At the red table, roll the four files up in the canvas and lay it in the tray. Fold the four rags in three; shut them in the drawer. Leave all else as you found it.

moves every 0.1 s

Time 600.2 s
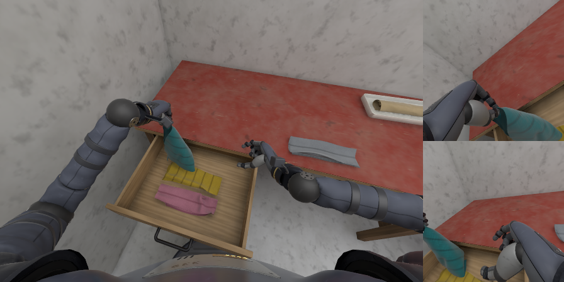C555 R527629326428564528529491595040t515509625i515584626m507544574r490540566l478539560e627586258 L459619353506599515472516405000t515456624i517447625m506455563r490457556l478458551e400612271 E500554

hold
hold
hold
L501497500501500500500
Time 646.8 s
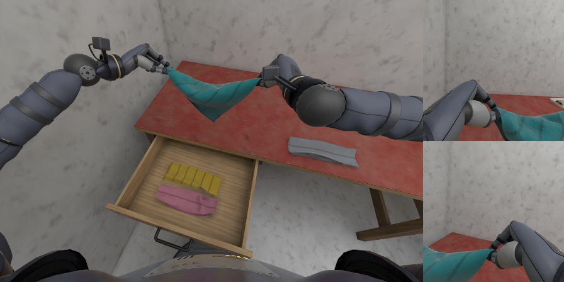C555 R534574354461572558534453582000t515538625i516552626m507545562r490543556l478542551e622554284 L466575373579560514492533406000t515462626i517449625m506455562r490457556l478458551e378575281 E500554

R506518500499498507500 L508491499504494515500
R505517500499499507500 L510490498504494515500
R504518500499499508500 L511491498504493515500
R503517500500499508500 L512491498505492514500
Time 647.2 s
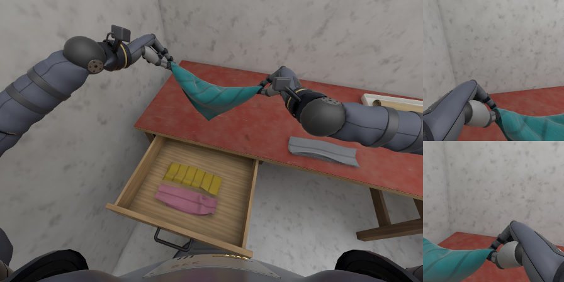C555 R536581354452568556537458583000t515538625i516552626m507545562r490543556l478542551e625559278 L469571372562575525493537407000t515462626i517449625m506455562r490457556l478458551e381570286 E500554

R502517500500499508500 L513492497505492514500
R502517500499499508500 L513493497504492514500
R502517499499499508500 L513492497504491514500
R502517499500499508500 L513492497504491514500
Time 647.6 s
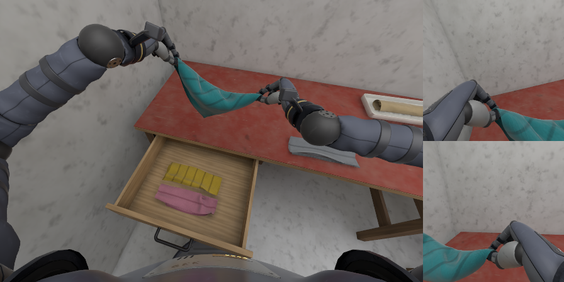C555 R536588354443562554541464584000t515538625i516552626m507545562r490543556l478542551e627563274 L474567371541583537497542409000t515462625i517449626m506455562r490457556l478458551e387568294 E500554

R502518499500499508500 L513492497504492515500
R502518500499499508500 L514493497504492515500
R502517500499500508500e501506495 L514493497505492514500
R502517500500500507500e502506495 L513493497505492514500
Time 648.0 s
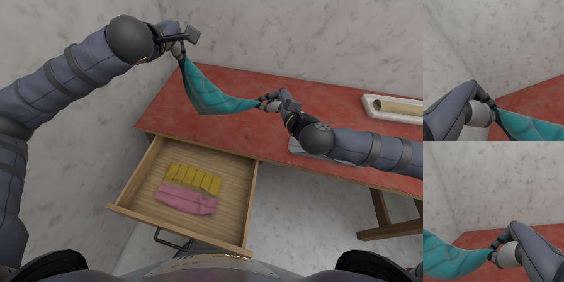C555 R537595354435555553544470585000t515538625i516552626m507545562r490543556l478542551e628567271 L479564371517587547498548412000t515462625i517449626m506455562r490457556l478458551e397563303 E500554

R502517499500499507500e501508494 L513493497504492514500e526482518
R502517499499499508500e501509494 L513493497504492514500e527477516
R502516500499499508500e500508495 L513493497504492513500e526477515
R502515500500499507500 L512494498503493512500
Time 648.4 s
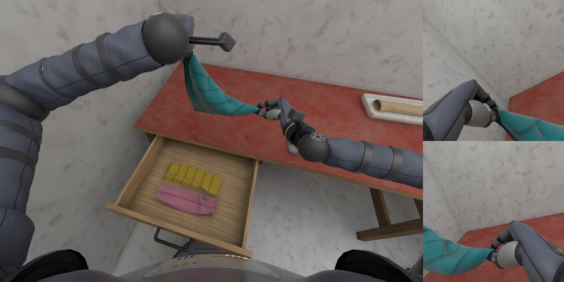C555 R537601354429547552546475585000t515538625i516552626m507545562r490543556l478542551e628571269 L484560370493585553499553415000t515462625i517449626m506455562r490457556l478458551e409554311 E500554

R501513499500500505500 L509496499503494511500
R500511499500500504500 L507498499503495509500
R500508500500499504500e499509495 L505498499502496506500
R500506500e499509495 L504498499501498504500
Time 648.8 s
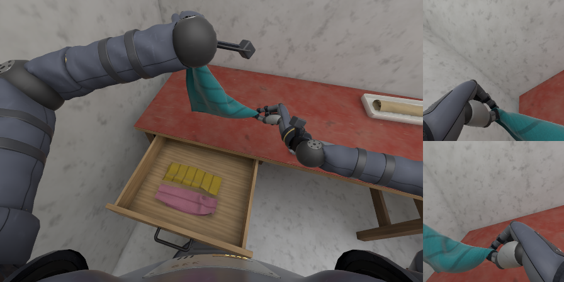C555 R538606354425542551547479586000t515538625i516552626m507545562r490543556l478542551e628575267 L487558369478581555498556417000t515462625i517449626m506455562r490457556l478458551e417550314 E500554

R500503500500500501500 L502499499500499502500
R500501500
hold
hold
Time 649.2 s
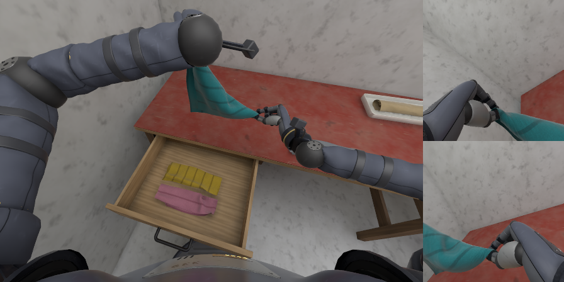C555 R538607354425541551547479586000t515538625i516552626m507545562r490543556l478542551e628576266 L487558369476580555498556417000t515462625i517449626m506455562r490457556l478458551e419549314 E500554

hold
hold
hold
hold
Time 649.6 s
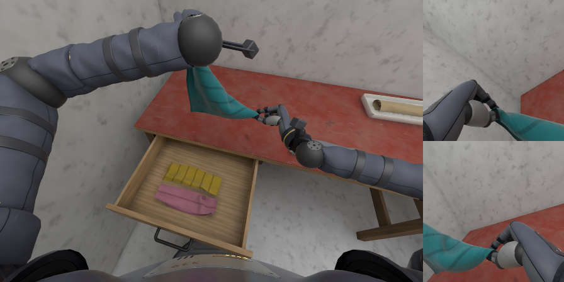C555 R538607354425541551547479586000t515538625i516552626m507545562r490543556l478542551e628576266 L487558369476580555498556417000t515462625i517449626m506455562r490457556l478458551e419549314 E500554

hold
R498503500t503524490i504478490m500500501r500500501l500500501
R496505501t501505497i501497498m500499505r500500503l500500503e497508501
R495506502t501485499i499518500m500499509r500498507l501498506e495511501
R494507502t500479499i498521499m500501508r500498508l501498507e496510501 L500501500
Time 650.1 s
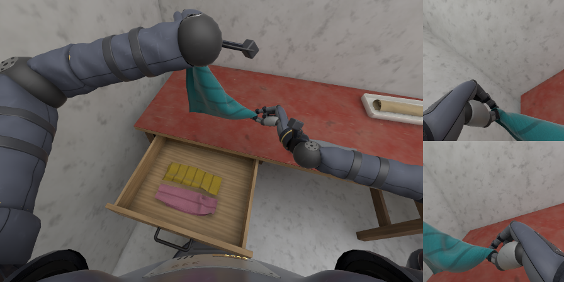C555 R536608354425541551547479586000t515537624i517554625m507544567r490542559l478541554e626578267 L487558369476580555498556417000t515462625i517449626m506455562r490457556l478458551e419549314 E500554

R493507501t500477500i498526499m500500506r500498506e495510502
R494507501t500488500i499513500m500499504l500499503e495511501
R494507502t500497500r500500502e495511501
R494507502r500500501e494511501
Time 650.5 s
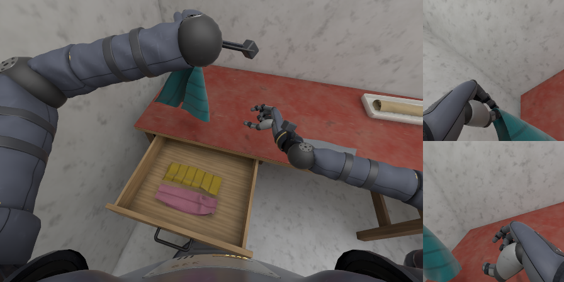C555 R534611355425541551547479586030t515516624i515578625m507543574r490540565l478539560e624583267 L487558369476580555498556417000t515462625i517449626m506455562r490457556l478458551e419549314 E500554

R495506501i500499500
R495505501
R497504501
hold
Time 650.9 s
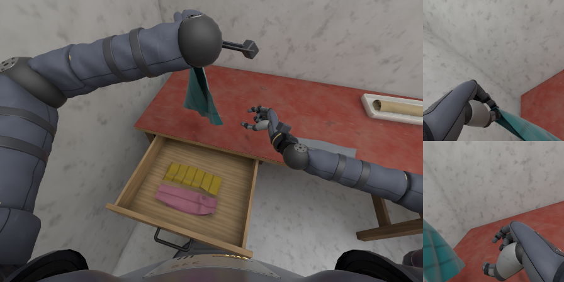C555 R532613355425541551547479586028t515517624i515577625m507543574r490540566l478539560e623586268 L487558369476580555498556417000t515462625i517449626m506455562r490457556l478458551e419549314 E500554

hold
hold
hold
R499502495500501501500
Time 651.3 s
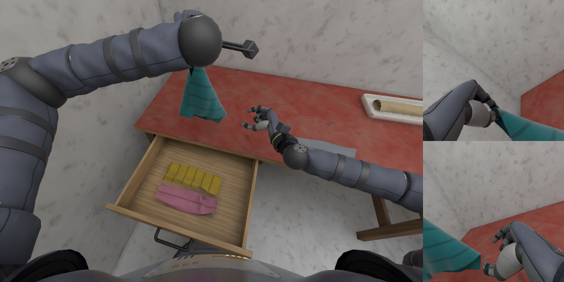C555 R532613355425541551547479586028t515517624i515577625m507543574r490540566l478539560e622586268 L487558369476580555498556417000t515462625i517449626m506455562r490457556l478458551e419549314 E500554

R498503491500502503500e499508493
R496504485500503505500e497516487
R495505479500504506500e496520483
R494506475500505507500e494523480
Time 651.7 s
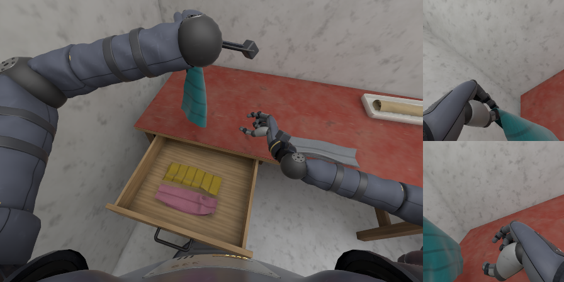C555 R530614349425537555552483584028t515517624i515577625m507543574r490540566l478539560e622591263 L487558369476580555498556417000t515462625i517449626m506455562r490457556l478458551e419549314 E500554

R494506474500506508500e492524477
R494506475500506508500e491524476
R494505478500505507500e491522476
R495505483500503505500e492517481
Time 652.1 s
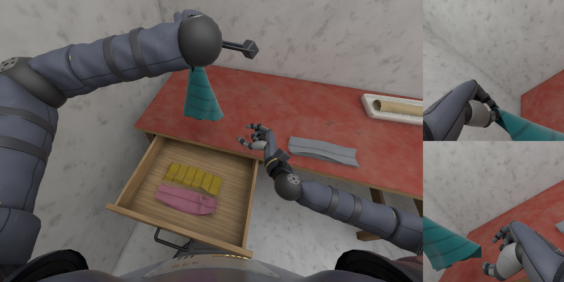C555 R528616339426528561560489579028t515517624i515577625m507543574r490540566l478539560e618602253 L487558369476580555498556417000t515462625i517449626m506455562r490457556l478458551e419549314 E500554

R497504489500502504500e494511486
R499502495e497506492
Re499502498
R500501500500500500500
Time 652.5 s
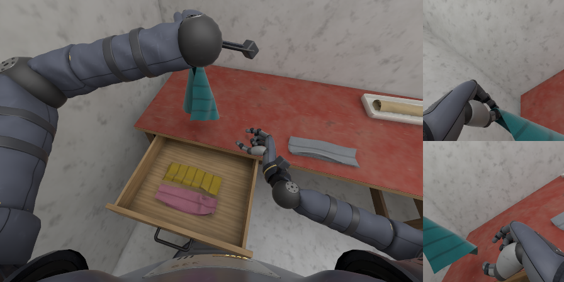C555 R527616336426526562562491578028t515517624i515577625m507543574r490540566l478539560e616605249 L487558369476580555498556417000t515462625i517449626m506455562r490457556l478458551e419549314 E500554

hold
hold
hold
hold
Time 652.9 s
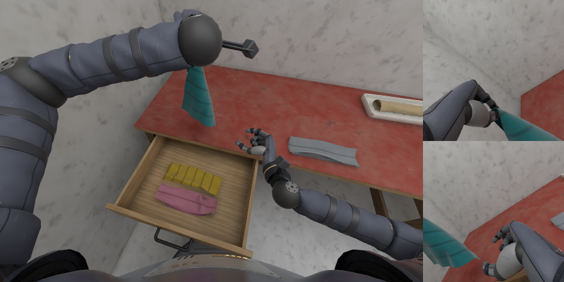C555 R527616336426526562562491578028t515517624i515577625m507543574r490540566l478539560e617605249 L487558369476580555498556417000t515462625i517449626m506455562r490457556l478458551e419549314 E500554

hold
hold
hold
hold
